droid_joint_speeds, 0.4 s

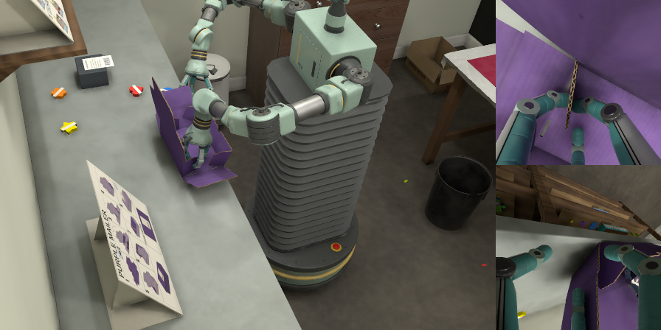R joints 77 67 -92 123 -113 51 139, 452 -209 919, 30 52 -80, 3 83 55, 76, tips 0 -46 147, 40 23 147, -40 23 147. L joints 92 18 -108 96 -135 93 26, 549 89 892, 26 16 -95, 86 -48 16, 32, tips 0 -3 141, 12 -10 144, -46 -27 145. Torso joints 378. Base. Camera 933 1374 2269, -29 -63 -72, -93 36 6

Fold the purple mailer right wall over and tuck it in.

[-0.33, -0.36, 0.31, 0.37, -1.34, 0.81, 0.96, 0.46, 0.000, 0.000, 0.000, 0.000, 0.000, 0.000, 0.000, 0.000, 0.000, 0.00, 0.00, 0.00, 0.00, 0.00, 0.00, 0.00, 0.75, 0.000, 0.000, 0.000, 0.000, 0.000, 0.000, 0.000, 0.000, 0.000, -0.002, 0.000, 0.000, 0.000]
